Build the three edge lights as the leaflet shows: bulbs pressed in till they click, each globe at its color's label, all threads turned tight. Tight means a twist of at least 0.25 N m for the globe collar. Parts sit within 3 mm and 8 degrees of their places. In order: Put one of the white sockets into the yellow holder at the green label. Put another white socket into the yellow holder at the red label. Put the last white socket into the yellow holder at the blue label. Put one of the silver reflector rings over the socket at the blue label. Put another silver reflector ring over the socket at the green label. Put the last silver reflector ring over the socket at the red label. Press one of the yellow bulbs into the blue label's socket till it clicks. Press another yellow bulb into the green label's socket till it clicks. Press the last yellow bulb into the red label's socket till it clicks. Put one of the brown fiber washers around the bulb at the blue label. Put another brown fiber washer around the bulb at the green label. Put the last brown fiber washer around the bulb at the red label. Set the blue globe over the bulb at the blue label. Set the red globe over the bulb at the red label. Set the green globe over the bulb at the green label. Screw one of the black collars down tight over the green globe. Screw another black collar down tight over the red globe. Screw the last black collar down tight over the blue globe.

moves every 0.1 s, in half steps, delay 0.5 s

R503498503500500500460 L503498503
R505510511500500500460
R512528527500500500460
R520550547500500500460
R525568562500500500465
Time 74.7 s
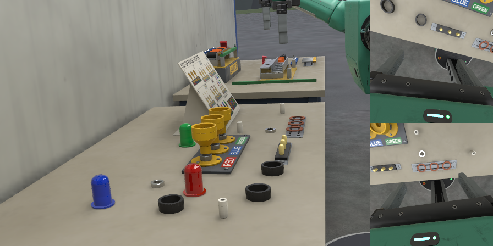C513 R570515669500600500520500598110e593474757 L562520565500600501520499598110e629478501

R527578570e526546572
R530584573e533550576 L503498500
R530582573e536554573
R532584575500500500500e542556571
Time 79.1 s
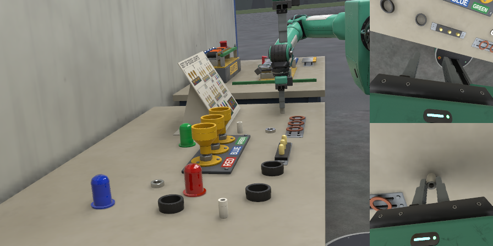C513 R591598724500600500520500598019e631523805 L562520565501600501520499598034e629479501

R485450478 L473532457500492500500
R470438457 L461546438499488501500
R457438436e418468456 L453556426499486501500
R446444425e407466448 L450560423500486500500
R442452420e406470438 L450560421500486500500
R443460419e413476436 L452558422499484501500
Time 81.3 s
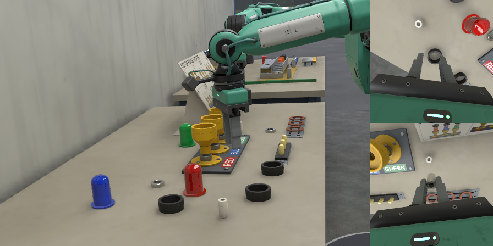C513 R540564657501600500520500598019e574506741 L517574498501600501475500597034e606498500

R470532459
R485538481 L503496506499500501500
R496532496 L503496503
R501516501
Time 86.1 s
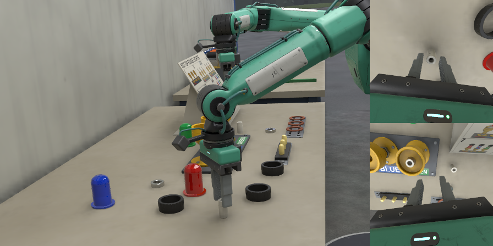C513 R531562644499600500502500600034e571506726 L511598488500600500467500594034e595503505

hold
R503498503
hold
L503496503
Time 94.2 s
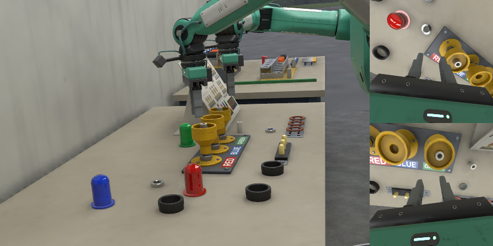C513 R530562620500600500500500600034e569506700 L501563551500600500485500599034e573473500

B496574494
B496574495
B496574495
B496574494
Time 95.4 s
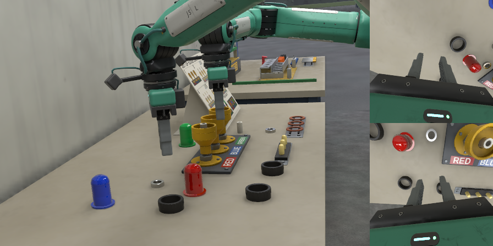C513 R515562542500600500505500600034e558506625 L483564475500600500490500599034e553473424

B498540497
B498534497
B498528497
B499521498
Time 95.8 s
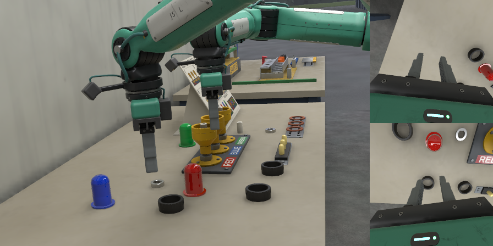C513 R510562519500600500506500600034e555506601 L477564453500600500491500600034e547473400

B499513499
B499507500
hold
hold
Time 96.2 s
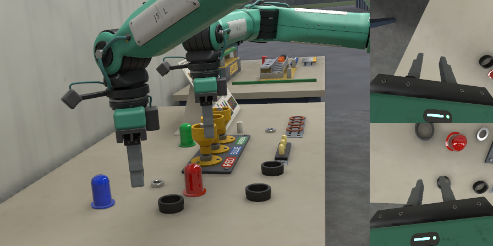C513 R506562502500600500507500600034e551506583 L472564436500600500492500600034e541473382

hold
hold
R508498526500502500500
R512498554500506500500
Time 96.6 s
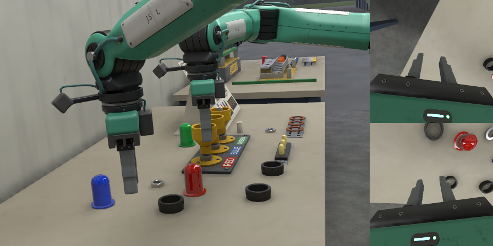C513 R505562498500600500507500600034e550506579 L471564432500600500492500600034e540473378

R517498580500508500500
R521498593500508500500
R522498603500510500500
R524498607500510500500
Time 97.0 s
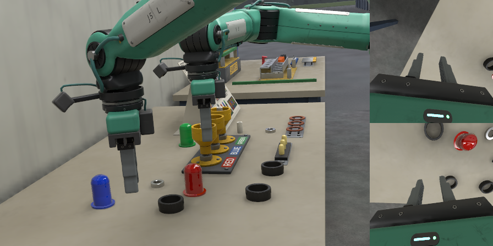C513 R505562498500600500507500600034e550506579 L471564432500600500492500600034e540473378

R525498608500510500500
R523498610500510500500e555502582
R523498610500510500500e557500575
R523498610501510499500e561504574
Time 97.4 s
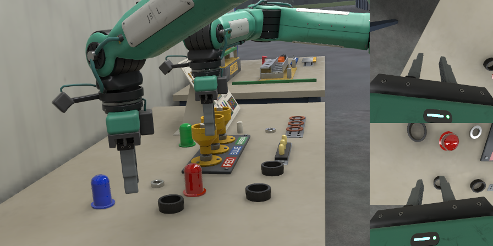C513 R508562515500600500513500599034e558506597 L471564432500600500492500600034e540473378

R522498608501510499500e563504567
R522498608500512500500
R523498610500512500500
R525498611500510500500
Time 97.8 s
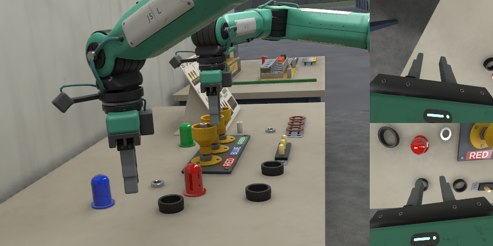C513 R513562538499600500520500598034e570507615 L471564432500600500492500600034e540473378

R525498611501510499500
R522498608501510499500
R522498608500510500500e568504540
R523498610501510501500e565502535
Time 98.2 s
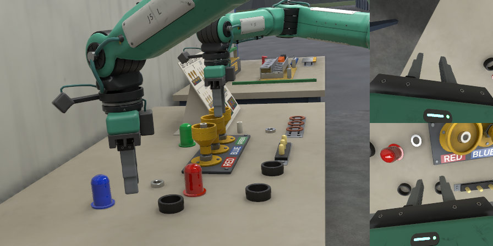C513 R518562560499600500528501596034e584508629 L471564432500600500492500600034e540473378

R523498610501512501500e565506532
R522500608501512499500e561510527 L503498500
R523498610501510499500e557510523
R523498610500510500500e553506519
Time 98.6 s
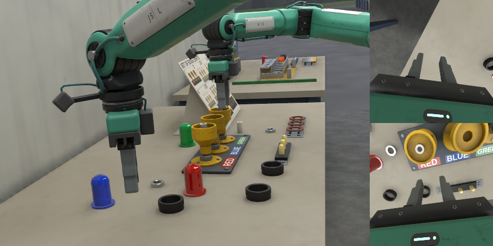C513 R522562583500600500535500594034e600510639 L471564432500600500492500600034e540473378

R522498608500510500500
R524500607500510500500
R524504607503510500500
R524510607503512500500
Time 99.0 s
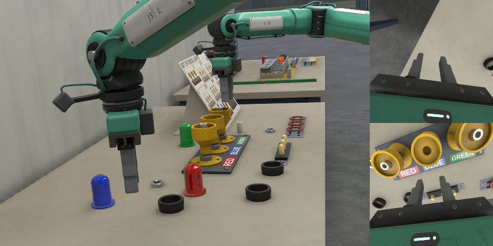C513 R527562603500600500541500591034e610511644 L471563432500600500492500600034e540473378

R522520605500512500500
R522530603500510500500
R521544595501510501500
R517560585503510500500e513512502
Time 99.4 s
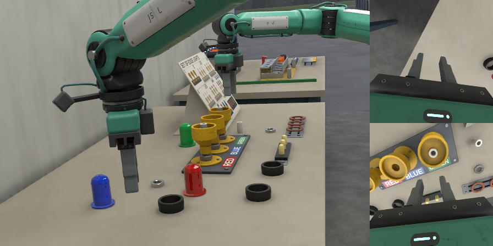C513 R532562629500600499549501587034e624513648 L471563432500600500492500600034e540473378

R513576567501510499500
R510584548500510500500
R508576526501508501500
R505556511501506501500
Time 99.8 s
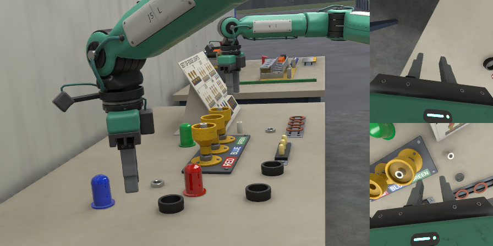C513 R536566648500600499555501584034e629516649 L471563432500600500492500600034e540473378

R503528500
hold
R500498497
hold
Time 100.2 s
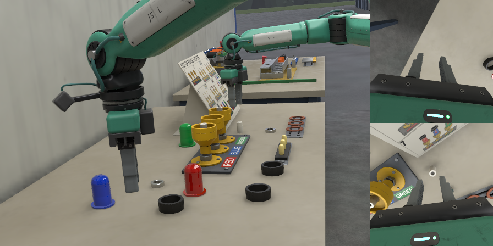C513 R539584664500600499561500579034e631521650 L471563432500600500492500600034e540473378

R501498499
hold
R502498496
R502496493
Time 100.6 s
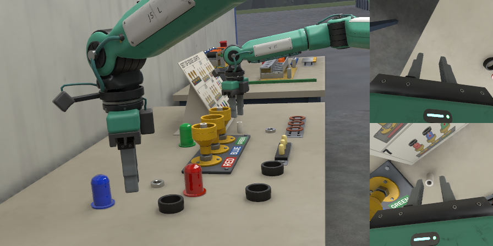C513 R539589665500600500563500578034e631522650 L471563432500600500492500600034e540473378

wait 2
R501498499
hold
R503500494
R509504483
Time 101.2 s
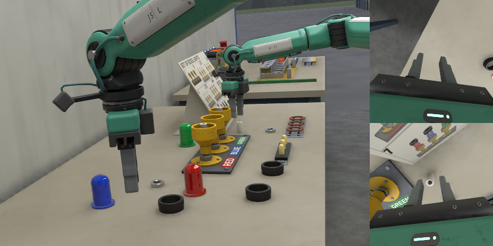C513 R539589664500600500562500578034e631522650 L471563432500600500492500600034e540473378

R512510481
R509518486
R503524494
R501526499
R503524500
R501518499
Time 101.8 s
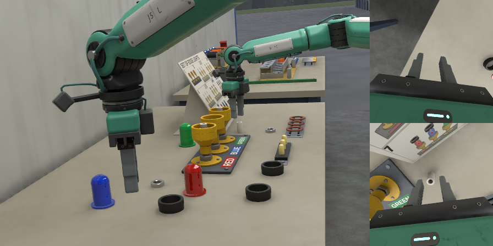C513 R540590663500600500562500578034e631522650 L471563432500600500492500600034e540473378

R501512499
hold
hold
hold
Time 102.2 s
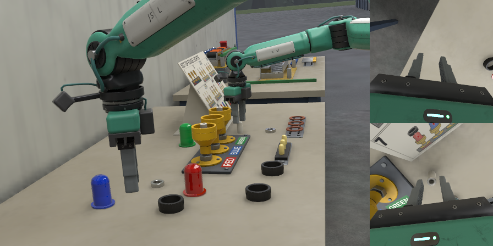C513 R541595661500600500563500578034e632523650 L471563432500600500492500600034e540473378

R501496499500500500482
hold
hold
hold
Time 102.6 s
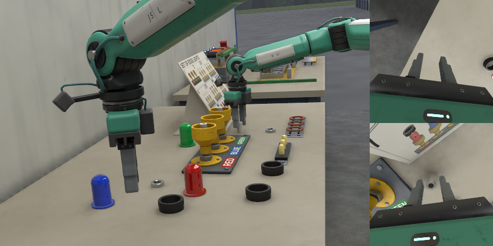C513 R541598661500600500563500578034e631524650 L471563432500600500492500600034e540473378

R503490497
R502470496
R500444497
R499420493e500474500 Le494502505
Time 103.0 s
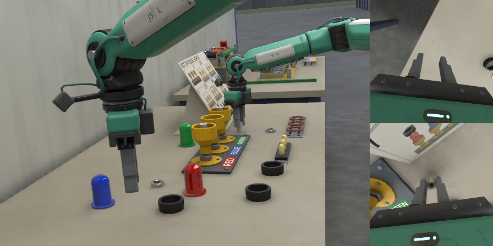C513 R541598661500600500563500578019e631524650 L471563432500600500492500600034e540473378

R496404487
R491396476
R486402461
R479414446
R471432431
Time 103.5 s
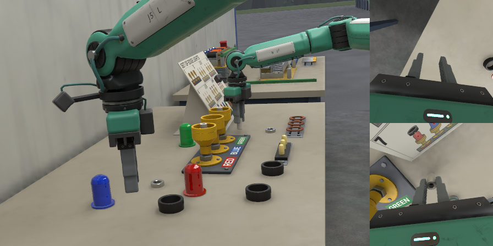C513 R541592661500600500562500578019e632523650 L471563432500600500492500600034e540473378

R464452415
R460468408e447480487
R459476404
R459480404
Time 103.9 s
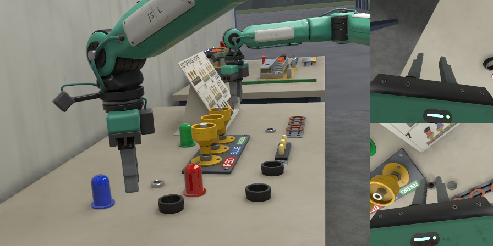C513 R538570655500600500563500578019e630516650 L471563432500600500492500600034e540473378

R461486403
R461492403
R459500401
R463512411e436492473
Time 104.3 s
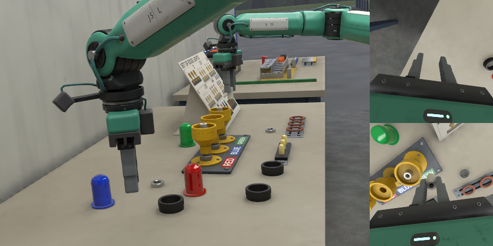C513 R531562640500600500563500578019e624513648 L471563432500600500492500600034e540473378

R472528433e448500477
R483540456
R494548479
R499540493
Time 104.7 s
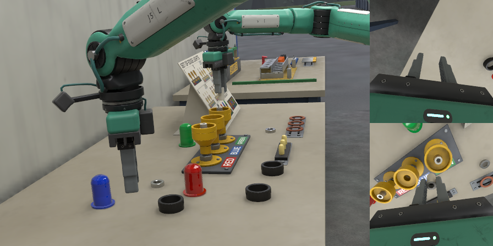C513 R522559620500600500563500578019e612511644 L471563432500600500492500600034e540473378

R501522499
hold
hold
hold
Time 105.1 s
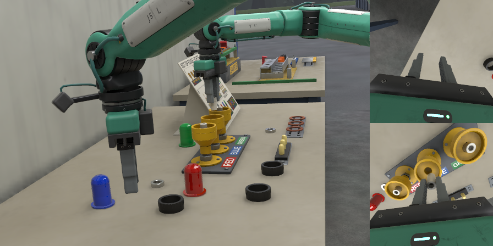C513 R515566605500600500563500578019e601512640 L471564432500600500492500600034e540473378

R499500501
R494502503
R496504501
R500506500
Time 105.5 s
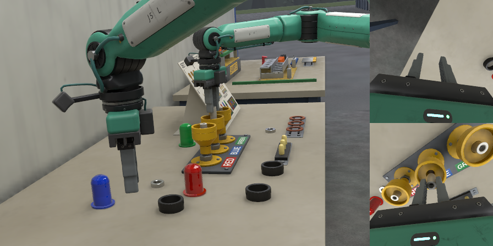C513 R515570604500600500563500578019e601514640 L471563432500600500492500600034e540473378

R503510500
R503510500
R503510500
R501510499
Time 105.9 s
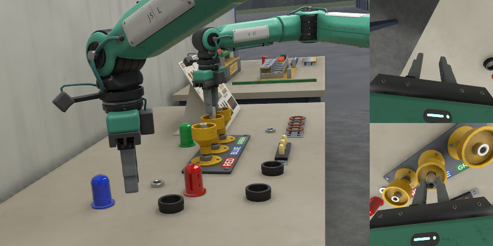C513 R514571605500600500563500578019e600514640 L471563432500600500492500600034e540473378

R501510499
R501508499
R501510499
R501510499
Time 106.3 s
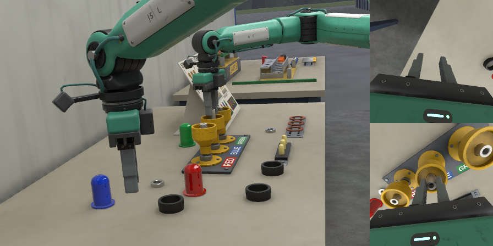C513 R514573605500600500563500578019e600515640 L471563432500600500492500600034e540473378

hold
hold
hold
R501498499500500500515
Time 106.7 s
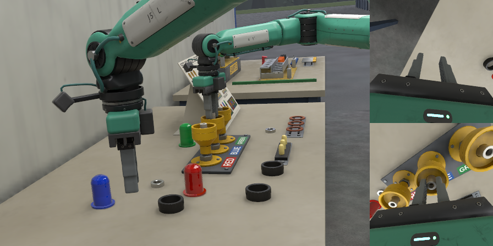C513 R514575605500600500563500578019e600516640 L471563432500600500492500600034e540473378

hold
hold
hold
R503490500
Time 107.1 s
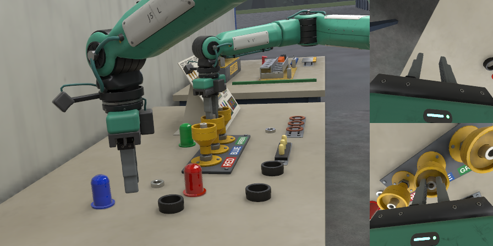C513 R514577605500600500563500578019e600516640 L471563432500600500492500600034e540473378

R503468500
R497450494
R489442480
R476446460
R460460436e439478461
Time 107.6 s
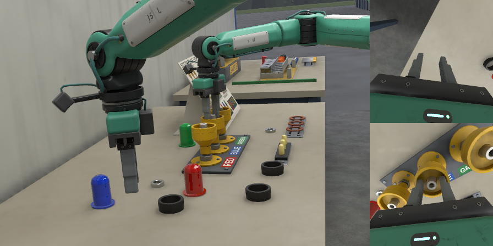C513 R514577605500600500563500578034e600516640 L471563432500600500492500600034e540473378

R445476418e424482448
R438490407e418490439
R438502405e419496434
R438508405e419504428
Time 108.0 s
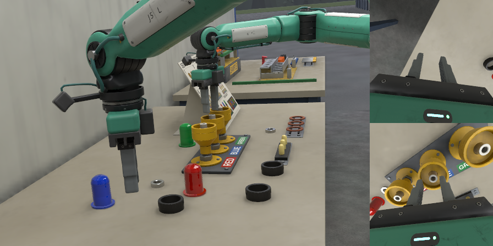C513 R513568603500600500563500578034e599513639 L471563432500600500492500600034e540473378

R441512408e425508425
R441516408
R442520409
R441528410
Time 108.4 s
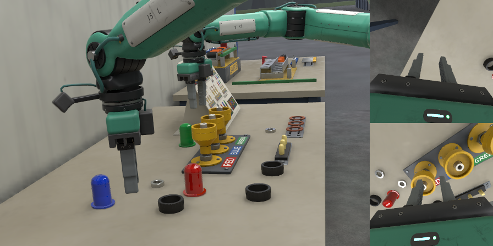C513 R502563588500600500563500578034e585509630 L471564432500600500492500600034e540473378

R446542416
R453560429499498501500
R464580444
R476594462
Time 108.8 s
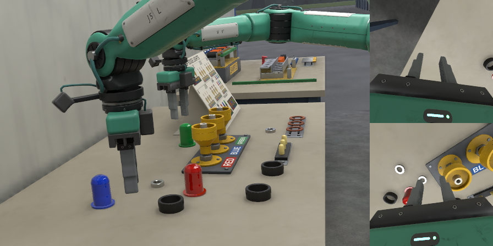C513 R488565568501600500563499578034e569510614 L471564432500600500492500600034e540473378

R487594477
R495578491
R500552497
R503526500
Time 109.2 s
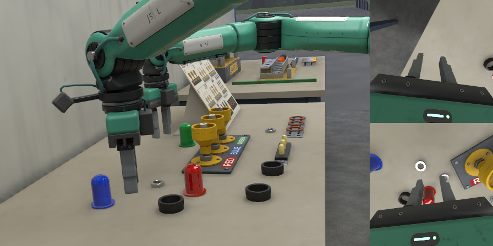C513 R475576549501600500562500578034e555518594 L471564432500600500492500600034e540473378

hold
hold
hold
hold
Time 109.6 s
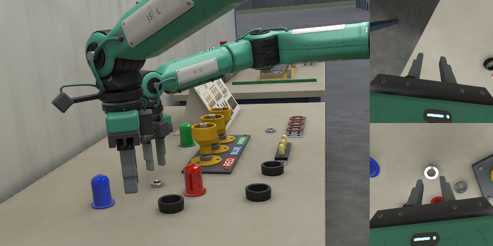C513 R472594545500600500562500578034e553527589 L471564432500600500492500600034e540473378

hold
R503496503
hold
R503498503
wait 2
R504498502500500500515
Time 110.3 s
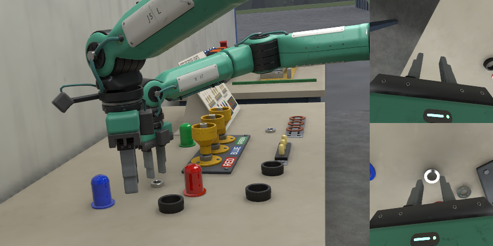C513 R472596545500600500562500579034e553528589 L471564432500600500492500600034e540473378

hold
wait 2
R501502501
R501516504
R501528504
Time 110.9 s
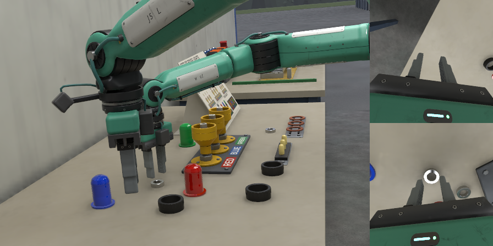C513 R472596545500600500562500579040e553528589 L471564432500600500492500600034e540473378

R503528503
R503518500
R503508500
hold
hold
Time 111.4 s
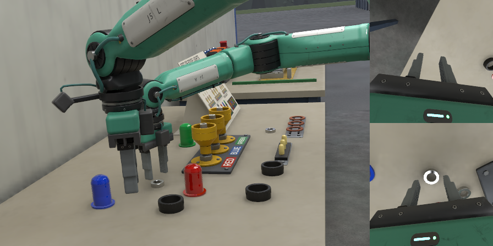C513 R472598545500600500562500579049e553528589 L471564432500600500492500600034e540473378

hold
R503496503500500500483
hold
hold
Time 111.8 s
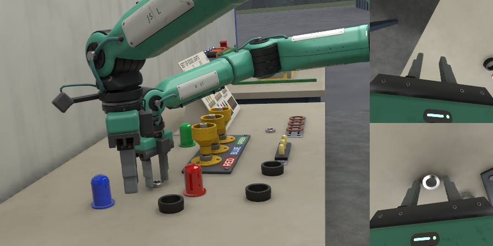C513 R472602545500600500562500579049e553531588 L471564432500600500492500600034e540473378

R503498500
R503490500
R503466500
R504438504
R507412510
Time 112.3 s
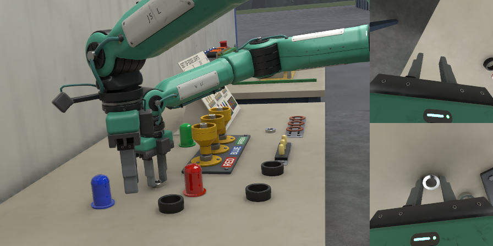C513 R472602546500600500562500579035e553531588 L471564432500600500492500600034e540473378

R512398516
R520392525
R530398538500500500500
R539408556
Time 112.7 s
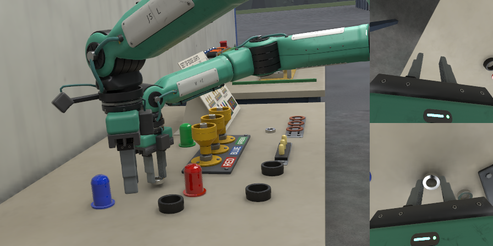C513 R471598545500600500562500579035e553529589 L471564432500600500492500600034e540473378

R549428569e542458565
R558450582
R565466590
R566476594
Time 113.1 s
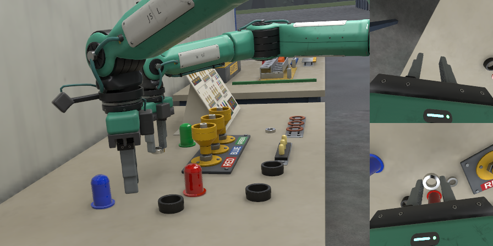C513 R475575550500600500562500579035e556516597 L471564432500600500492500600034e540473378

R566480594
R566484594
R566490594
R568496596
